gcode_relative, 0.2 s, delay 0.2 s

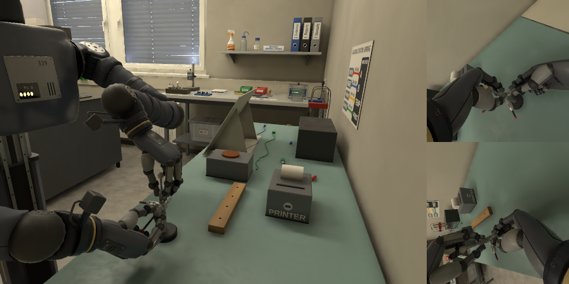R 532 -46 929, -15 99 0, 70 11 -71, 4, tips 14 36 124, 24 54 125, 7 56 124, -10 43 56, -22 42 51. L 526 -11 964, 1 1 -100, -99 -12 -1, 6, tips 14 -34 125, 25 -56 126, 7 -54 125, -10 -40 66, -21 -39 60. Camera 853 -439 1244, -41 86 -29, 90 44 2

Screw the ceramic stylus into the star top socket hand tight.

T1 G91 G1 X0.0 Y0.0 Z0.0 A0.0 B0.0 C0.0 S0.0
T2 G91 G1 X0.0 Y0.4 Z-0.4 A-0.2 B0.4 C-23.7 S0.0
T2 M100 (thumb) 1.0 -5.9 -2.1
T2 M100 (index) -0.1 2.4 -1.1
T2 M100 (middle) -0.1 1.7 -0.8
T2 M100 (ring) 0.0 0.0 -1.9
T2 M100 (little) 1.0 0.0 -1.9
